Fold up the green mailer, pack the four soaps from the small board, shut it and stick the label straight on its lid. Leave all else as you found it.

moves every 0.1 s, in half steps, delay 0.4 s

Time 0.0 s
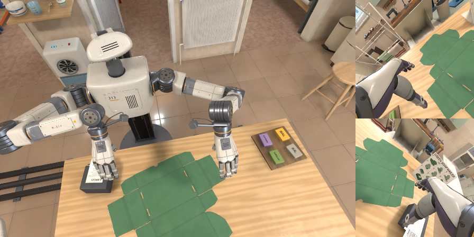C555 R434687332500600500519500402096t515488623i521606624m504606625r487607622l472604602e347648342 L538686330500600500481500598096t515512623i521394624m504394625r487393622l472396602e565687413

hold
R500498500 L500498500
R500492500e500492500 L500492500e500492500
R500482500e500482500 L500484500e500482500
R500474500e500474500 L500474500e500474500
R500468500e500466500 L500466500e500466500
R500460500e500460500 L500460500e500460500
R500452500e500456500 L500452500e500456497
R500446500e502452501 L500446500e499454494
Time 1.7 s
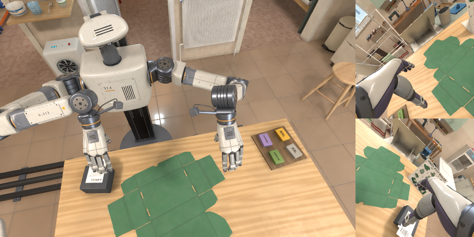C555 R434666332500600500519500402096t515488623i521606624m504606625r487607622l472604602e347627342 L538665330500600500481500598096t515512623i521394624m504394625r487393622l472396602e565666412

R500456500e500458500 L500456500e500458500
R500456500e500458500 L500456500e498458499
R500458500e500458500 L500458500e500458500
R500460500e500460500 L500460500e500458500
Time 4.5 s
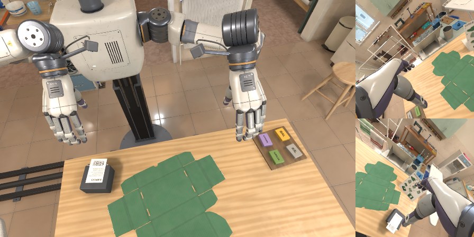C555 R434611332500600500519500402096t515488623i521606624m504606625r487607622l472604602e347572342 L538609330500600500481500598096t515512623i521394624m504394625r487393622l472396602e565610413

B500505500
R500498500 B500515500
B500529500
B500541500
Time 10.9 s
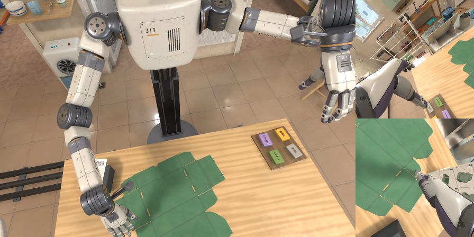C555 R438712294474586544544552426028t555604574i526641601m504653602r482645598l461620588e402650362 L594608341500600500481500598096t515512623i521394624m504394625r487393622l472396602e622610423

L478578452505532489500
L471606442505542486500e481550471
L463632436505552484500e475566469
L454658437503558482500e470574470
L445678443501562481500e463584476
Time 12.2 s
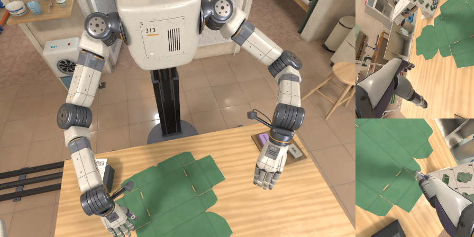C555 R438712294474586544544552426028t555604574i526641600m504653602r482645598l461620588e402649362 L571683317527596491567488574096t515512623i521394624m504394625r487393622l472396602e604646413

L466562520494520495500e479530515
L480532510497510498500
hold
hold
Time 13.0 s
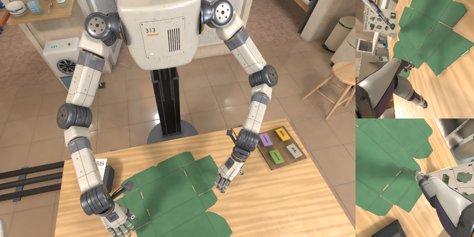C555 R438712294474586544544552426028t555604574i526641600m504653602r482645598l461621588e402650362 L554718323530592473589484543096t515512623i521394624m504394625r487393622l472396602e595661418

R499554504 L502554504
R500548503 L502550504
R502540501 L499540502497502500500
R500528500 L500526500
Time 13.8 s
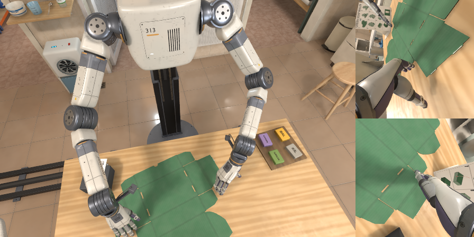C555 R438727296474586545544552426028t555604574i526641600m504653602r482645598l461621588e407654364 L554733324529592472589485543096t515512623i521394624m504394625r487393622l472396602e591665419

hold
R502502507l499502497 L493506502
R505500516 L485504507i502500500
R505500516 L482504507
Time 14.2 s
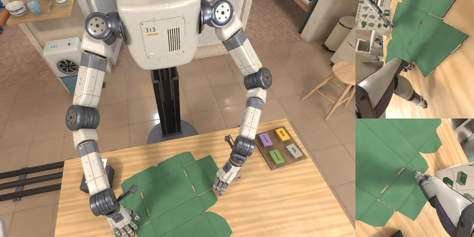C555 R438728296474586544544551426028t555604574i526641600m504654601r482645598l461621588e407654364 L554734324528592472589485543096t515512623i520394624m504394625r487393622l472396602e590665419

R505500514502498501500 L487504508i503499500
R508500513502496501500m501499502 L502504511501498498500i503498500
R513502519502492501500 L517504517501496498500
R524502532500488500500m501499501 L537504527501492498500i503500500
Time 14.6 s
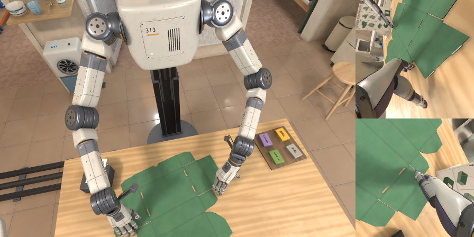C555 R439728298474586544544551426029t555604574i526641600m504654601r482645598l460621588e405655365 L552734324528592472589486543096t515512623i520395624m504394625r487393622l472396602e590666419

R531502545500484500500m502496504 L551504535501490498500
R535500553503480500500m502495505 L558504543501488498500
R531502555504480501500m502501498 L555504543501488498500
R527504554504480501500m503503495 L550504544502488497500i501501500
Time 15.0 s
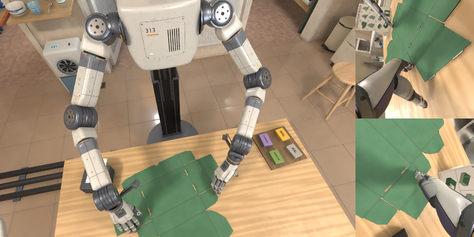C555 R440728301472586543546551427029t555604574i526641600m503655601r482645598l460621588e403657368 L553734327529592472588486545096t515512623i521393624m504394625r487393622l472396602e592665423

R523504554502480501500m503504494 L544504545502488497500
R517504557502480501500m503503495 L537504547503488500500
R511502560504480501500m503503495 L533504549501488498500i501499500
R505502561504480501500m503502494 L524504552501488498500
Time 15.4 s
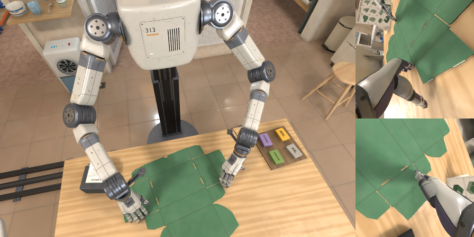C555 R446728311467586538555551434026t555604574i526641600m503650607r482645598l460621588e399659372 L564734335531592474584486552096t515512623i522394624m504394625r487393622l472396602e598663432

R498502560503480500500 L515504553502488497500
R493502564503478500500m503502495 L504504555504488498500
R484502565503478500500m503502495e458490526 L497504558503488500500
R479500566502480501500m504502497 L490504562501488498500
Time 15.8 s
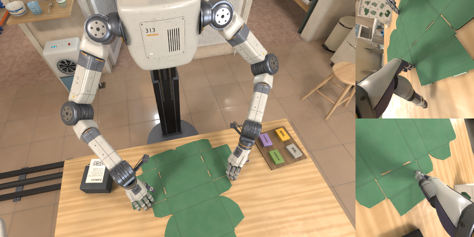C555 R449728322462586534563551442028t555604574i526641600m504652604r482645598l460621588e394661377 L570734344533592477580486559096t515512623i521395624m504394625r487393622l472396602e603660441

R472500569502480501500 L484504563501488498500
R464500570502480501500 L476504564501488498500
R458502571503480500500m500500501 L472504566504488498500
R455502571502480501500m500500502 L466504567504488498500
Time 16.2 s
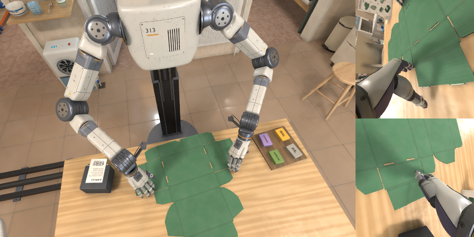C555 R447728335458586528571551451029t555604574i526641600m504654598r482645598l460621588e385660383 L571734355535592480574486565096t515512623i520394624m504394625r487393622l472396602e604659451

R455500569502482501500m499499503 L464502566501488498500
R461500560502484501500 L466504557501490498500i503502501
R469502546502488501500m499498503 L473504544503492500500
R478502531502492501500m499498503 L480504530
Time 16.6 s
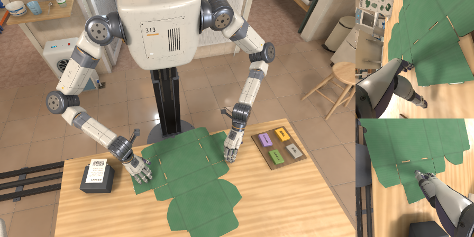C555 R439728349454586522577551462029t555604574i526641600m507656596r482645598l460621588e374655391 L566734368536592484568486571096t515512623i520393624m504394625r487393622l472396602e602660462

R487502518502496501500m500498503 L489504519504498498500
R493502510502498501500 L493504510i503502501
Ri500501499m501498504
Rm501497504l500502497 L499504504i504502501
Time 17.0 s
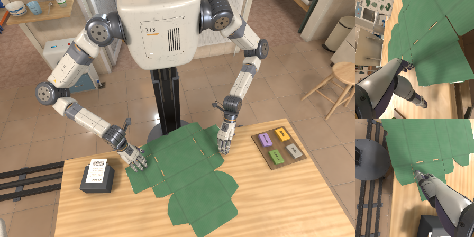C555 R431728360452586517581551470030t555604574i526641600m504656598r482645598l460621587e367650397 L560734378537592486563486576096t515512623i520394624m504394625r487393622l472396602e598662470

Ri500501498m502495507
Rm502495506 L500504503501500498500
Rm502495506 L500504503
Ri500501499m502493508
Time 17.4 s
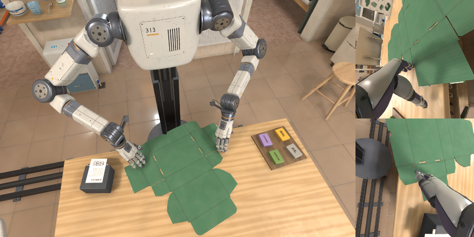C555 R430728362452586516581551471030t555604574i526642599m504656599r482645598l460621587e365649398 L559734379538592486563486576096t515512623i520394624m504394625r487393622l472396602e597662471

Ri500501499m501492508
Rm501498502
Ri500502498m501499500
Ri501503497m501500499
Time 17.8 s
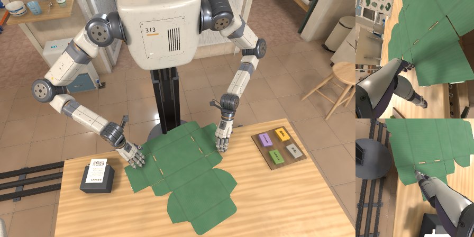C555 R430727362452587516582550471027t555604574i526640601m504653603r482645598l461621588e365649398 L559734379538592486563486577096t515512623i521394624m504394625r487393622l472396602e597662471

R500494490i500501498m501500498
R506472475502502504500i500501498m501500498
R517464450502504504500m500501497
R525476429502506501500m499504495
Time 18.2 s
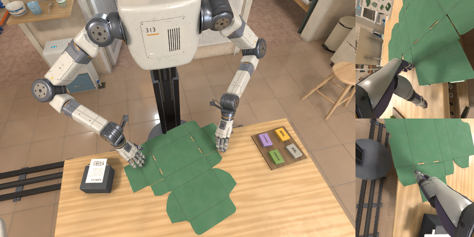C555 R430727362453587516582550471028t555604574i526642599m505651605r482645598l461621588e365649398 L559734379538592486563486577096t515512623i521394624m504394625r487393622l472396602e597662471

R530490418502506501500
R530496418500506500500m499504495
R529496417499508502500
R529496417500508500500
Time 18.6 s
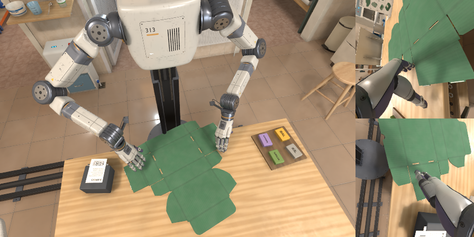C555 R433722353452586518580551470027t555604574i527643597m505649607r482645598l461621588e369651392 L559734379538591486563486577096t515512623i521394624m504394625r487393622l472396602e597662471

R524508433
R512530467
R503540492
R499534502
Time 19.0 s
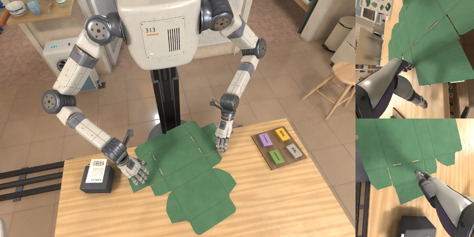C555 R439721336453586521578552466028t555604574i527643597m504650606r482645598l461621587e380655383 L559734379538591486563486577096t515512623i521394624m504394625r487393622l472396602e597662471

R499520502
R500510500m500503496
Rm500504495
Rm500504494 Li502502501
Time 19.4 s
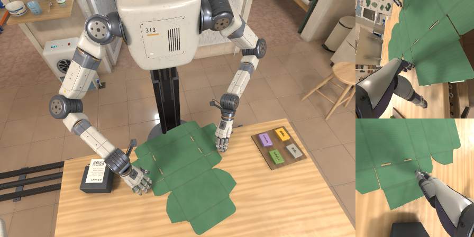C555 R441728332453586521578551466028t555604574i526643597m504650606r482645598l461621587e384657381 L559734379538592486563486577096t515512623i522394624m504394625r487393622l472396602e597662471

Rm499504494
R500506503502502504500m499504494
R502504511m499504493 L504504501
R502504521502500504500m499504493 L507506500i501501500
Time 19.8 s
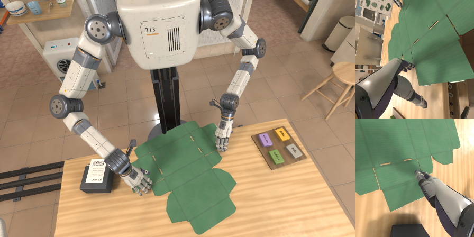C555 R441728332454587520579550465028t555604574i526643597m505651605r482645598l461622587e384658382 L559734380538592486563486577096t515512623i522394624m504394625r487393622l472396602e597662471

R498504526m501503493 L506506502
R493504530 L505506504
R487502538503496502500m504501496 Li501503501
R483502547502494501500m504505492
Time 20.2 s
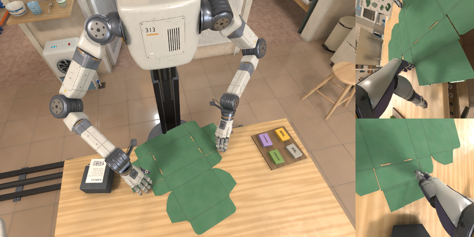C555 R441728333454587520579550464029t555604574i526643597m502653603r482645598l461622587e383658382 L559734380537592486563486577096t515512623i522394624m504394625r487393622l472396602e597662471

R478500553502492501500m505501498
R477500558502492501500m506500500 L503506502
R480500557503492500500m506500502
R481500556503494500500m507501501 Li501503501
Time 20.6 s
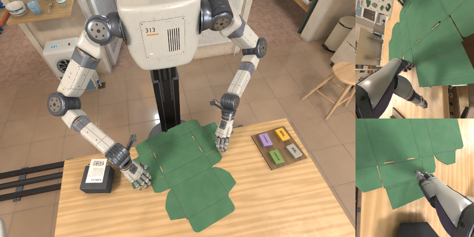C555 R438729340453586520579551465030t555604574i526643597m501655597r482645598l461622587e379657386 L559734380537592486563486576096t515512623i521393624m504394625r487393622l472396602e597662472

R483500554503494500500m507501501 L502506501
R483502550502494501500l499502497 L500506500504500498500
R487502542502494501500m505500501
R490502530m505500500 L500506500i502502501
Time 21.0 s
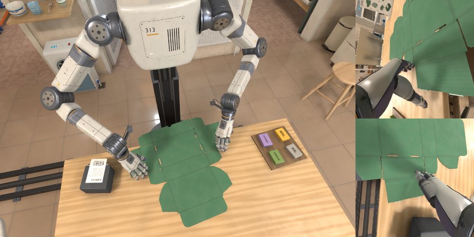C555 R434728352452586518580551468030t555604574i526643597m503655599r482645598l460622587e372654393 L559734380537592486563486577096t515512623i521394624m504394625r487393622l472396602e597662472

R495502521502496501500m505499501
R498502513m504499501 Li503501500
Rm503499501
Rm502499501 Li503501500
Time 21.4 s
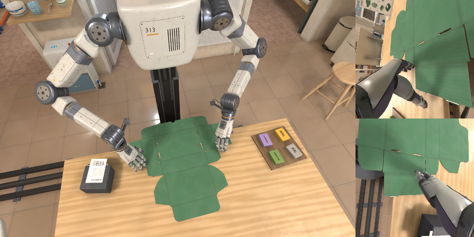C555 R431728360452586517581551470030t555604574i526643597m505655600r482645598l460622587e367651397 L559734380537592486563486576096t515512623i520396624m504394625r487393622l472396602e597662471

Li503502501
Rm502499501 Li503503501
Rm501499502 Li503505501
R499486512501500498500 L496490502t500489501i501517502m500512500r500512500l500509505
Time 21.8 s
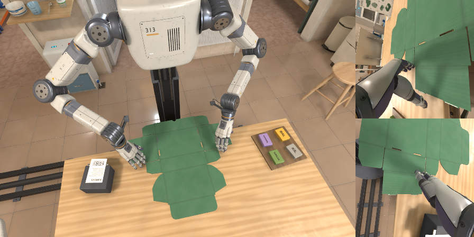C555 R430728362452586516581551471030t555604574i526643597m506654601r482645598l460622587e366650398 L559734380537592486563486576096t515512623i521396624m504394625r487393622l472396602e597662471

R502458534503502492500 L489460502506504499500i501516501
R506454564503504482500m500499501 L470448500506512505500t500486501i500513500m500512500r500511500l501509504
R509484593504508474500m498500499 L443464500509520509500t500489500i499502499m500511500r500511500l501509503
R508512615505510469500 L423488501511526513500t500495500i500502500m500505500r500505500
R510522619505510466500 L414500499512530514500t500496500i500501500m500505500r500505500
R510522619506510465500 L415504497513530517500t500495500i500504500m500501500
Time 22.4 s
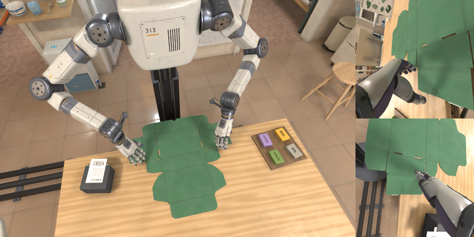C555 R431722368458589518584546470029t555604574i526643597m507653603r482645598l460622587e361645401 L556728380536592487566485574076t515500624i521413625m504406625r488405622l472405607e600660470

R511524620506512465500 L417506499513530517500t500498500i500501500m500502500e480528453
R511524620505512466500 L418506500513530517500t500495500i500503500m500502500r500501500
R511524620505510466500 L416504500511530515500t500501500i500499500m500501500
R518526615504510468500 L417502499511528515500
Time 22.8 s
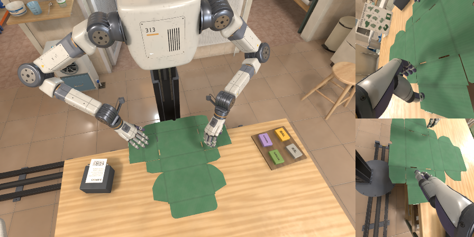C555 R434726392480595523590527466029t555604574i526643597m505653602r482645598l460622587e353634412 L539727380524596488580487558063t515492625i521415625m504413625r488413622l473411609e598664460

R530534608502512470500 L415504497514528515500i500498500
R550542598502514474500 L415504497513530517500
R570550581500514483500 L417504499511530515500
R582556570499516487500 L436514500509522511500
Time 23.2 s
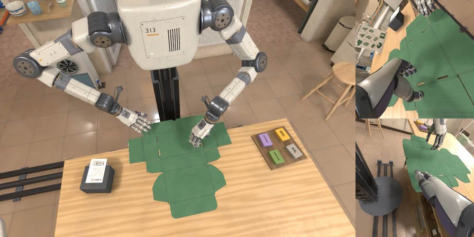C555 R437731417505596527591507459029t555604574i526643597m505653602r482645598l460622586e350631421 L522728379512599492592492539061t515491625i521416625m504414625r488414622l473411609e593670450

R586558565498516489500 L468534499505512506500
R585558567498516489500 L493544500
R586556568500514490500 L500540500
R586554555501514488500 L500528500
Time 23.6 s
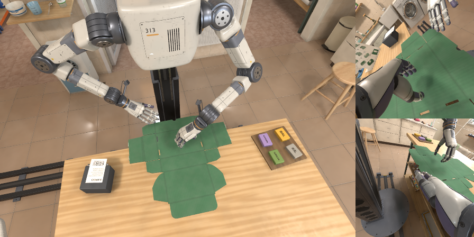C555 R450740434521594526587494450029t555604574i526643597m505653602r482645598l460622586e357644442 L505729379501600499598499520062t515492624i521415625m504414625r488414622l473411609e586674439

R582552530498514489500l500501498 L503520502
R569540484499510492500
R548520428 Lt500498500
R524504413501502498500
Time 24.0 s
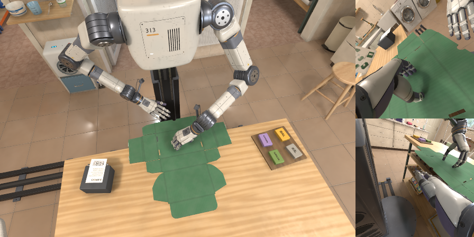C555 R468752448531592523580488441029t555604574i526643597m505653602r482645597l460622586e373657461 L503735379500600499598500518063t515493624i521415625m504415625r488414622l473411609e583676438

R506498448 Lt500498500i500499500m500498500
Lt500497501m500498501
Lm499497501
Lt499496500
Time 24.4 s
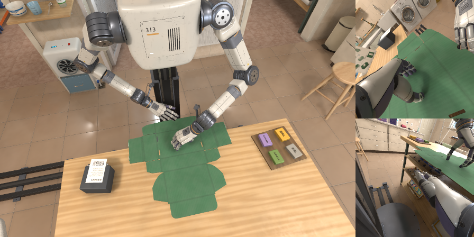C555 R479757439536591521577484438029t555604574i526643597m505653602r482645597l460621588e381666457 L503735379500600499598500518063t515494624i521415625m504416625r488414622l473411609e583676438

Li499499501
Lt500496500
R501500496
Li500499500m500497501
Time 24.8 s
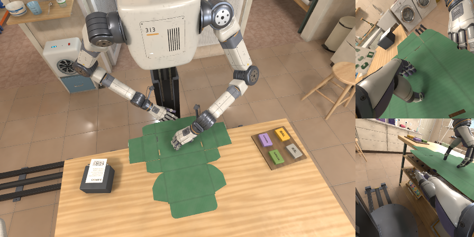C555 R479757437536591521576484438029t555604574i526643597m505653602r482645597l460621588e381666456 L503735379500600499598500518063t515493624i521415625m504415625r488414622l473411609e583676438

hold
R500500497
Lt500495501
hold
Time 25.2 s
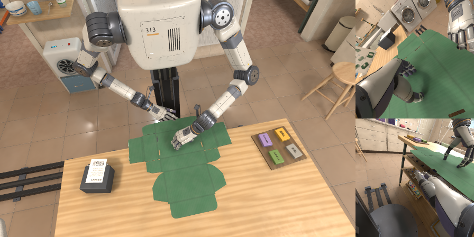C555 R479757437536591521576484438029t555604574i526643597m505653602r482645597l460621587e381666456 L503735379499600499598501518063t515493624i521415626m504415625r488414622l473411609e584676439

R500494497
R500466493 Li500499500
R503438490
R501436491 Lt500496500i500501500m500500501
R501446491 Lt500493500i500504500m500502500
R503456490 Lt500492500
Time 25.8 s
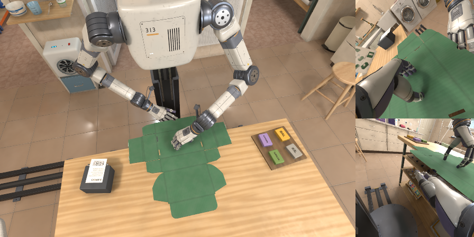C555 R479756437536591521576484438029t555604574i526643597m505653602r482645597l460621587e380665456 L503735379500600499598500518063t515493625i521415626m504415625r488414622l473411609e584676438

R503458485r500503497
R503460482 Lt500492500
R505462476m500499501r501503496 Lt500493500i500503500
R506466472
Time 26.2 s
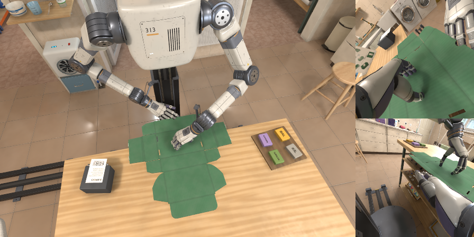C555 R479745435536591522577485437029t555604574i526643597m505653602r482643600l460621587e376661459 L503735379500600499598500518063t515493625i521415625m504415625r488414622l473411609e584676438

R506470472 Lt500494500m500501500
R506474472m500502499r501504495 Li500502500
R507478470 Lt500495500
R506482468r500506493l500502498 Li500501500
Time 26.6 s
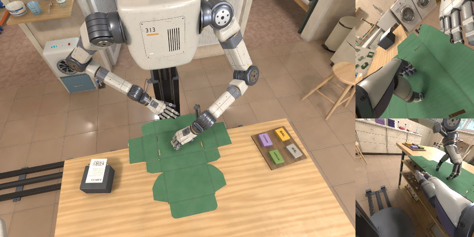C555 R480737432536591522577485437029t555604574i526643597m504652603r482643599l460622587e374660458 L503735379500600499598500518063t515493625i521415625m504415625r488414622l473411609e583676438

R506484465m500501499r499507492l500502497 Lt500496500
R507488463m500499500r498507492l500503496 Lm500500501
R507492463497500500500r497507492l499503496 Lt500497500
R507498463495502504500l499502496 Li500500501
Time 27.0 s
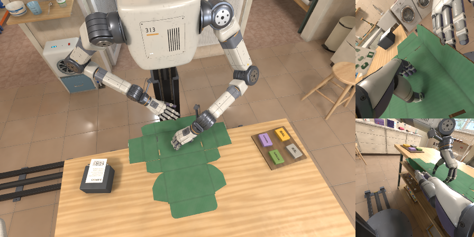C555 R481733428536591522577485437030t555604574i526643597m505654602r484641601l460621588e373660455 L503735379500600499598500518063t515493624i521415625m504415625r488414622l473411609e583676438

R507502463491504509500r497505493l499502497 Lm500499500
R508508466489506512500r496504494l499501498 Lt500497500
R506510468488506513500l500500501
R507516470489506515500r498502498l499499501 Lt500498500
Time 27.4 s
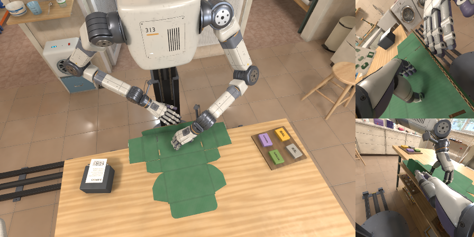C555 R482730421535591521577485438029t555604574i526643597m505653602r484645598l461623585e374662451 L503735379500600499598501518063t515494624i521415625m504416625r488414622l473411609e583676438

R507518470489506515500r500497504l498500500
R506522472489506515500r501495506l497502498
R504524474491504516500l497502498
R503526480494504515500m500499501r501499502l497502497 Li500499499
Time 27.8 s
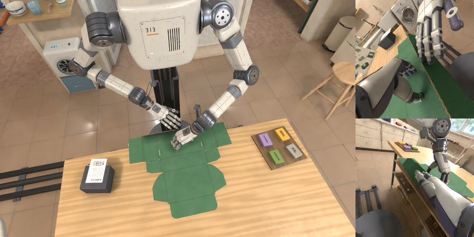C555 R483732415529595513576486437029t555604574i526643597m505653602r481649591l462621587e380666457 L503735379499600499598501518063t515493624i521415626m504415625r488414622l473411609e584676438

R503528482494504515500r501499502l497501498
R505530484497504515500m496499502r501498502
R505530486500504517500m495499502r500499502
R504524488r500497503
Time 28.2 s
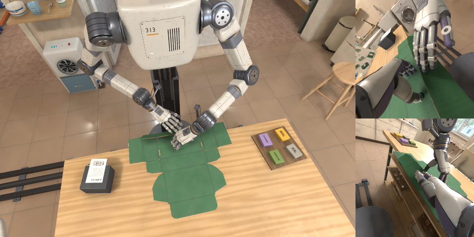C555 R484735410521598504575487435029t555604574i526643597m507654601r482646596l461622586e388668462 L503735379499600499598501518064t515494624i521416626m504415625r488414622l473411609e584676438

R503520490m491496505
R501516491510502510500m490496506r500496505l500499501
R500516493m489495506r500496505
Rm491495507l501499501
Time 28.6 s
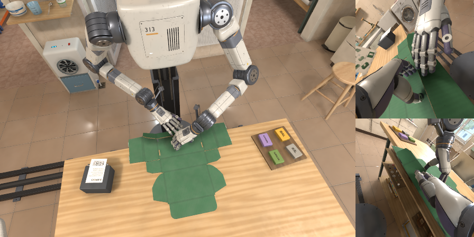C555 R485738408516599496574486435031t555604574i526643597m511657597r483648594l459624583e392669466 L503735379500600499598501519064t513494624i520416625m504415625r488414622l473411609e583676438

R500520493m490495506
R500524490m489495506l501499501
R500530490m489494507r500496505l501500501
R499534492m488493508r500495505
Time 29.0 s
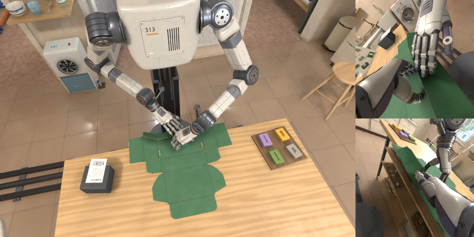C555 R485738408515599495574485435031t555604574i526643597m510657598r482646596l459623584e393669466 L503735379500600499598501519064t513494624i520416625m504415624r488414622l473411609e583676438

R499534492r500496505
Rm487492508
Rm486492508r501495505l501500500
Rm486492508r501494506l500501500
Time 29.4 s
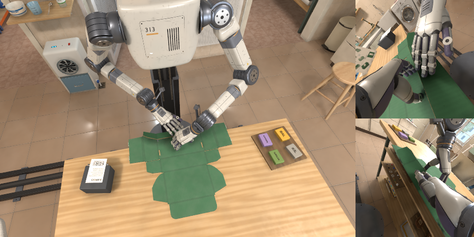C555 R485739408517598494574483435031t555604574i526643597m510656599r482646596l460623585e393669466 L503735379500600499598500519064t513494624i520416625m504415624r488414622l473411609e583676438

Rm485491508
Rm485492506
Rm484491507l500499501
Rm483492505
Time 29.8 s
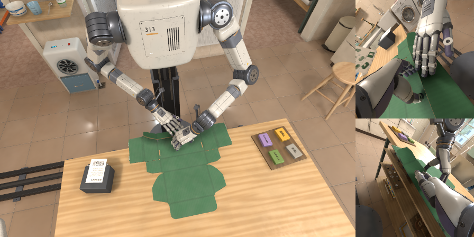C555 R485739408518598492574481436031t555604574i526643597m509656599r482646596l460623585e393669466 L503735379500600499598501519064t513494624i520416625m504415624r488414622l473411609e583676438

Rm483492505r502494507l500499501
Rm482491508r503494507l499500500
R495518494521504513500m482490509
R494504498521504508500m481489510r504493507l499500499
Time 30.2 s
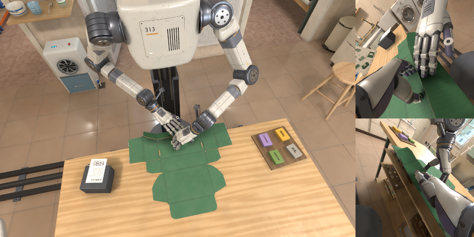C555 R486739408518598492575481436031t555604574i526643597m508657597r481646596l461623585e393669466 L503735379500600499598500519064t513494624i520416625m504415624r488414622l473411609e583676438

R492490504524502501500m481489511
R491480513528500493500m483489511r504494507l500500499
R485478524528498488500m487490510r505496505l500502497
R485480534526496484500m491490509l500502497
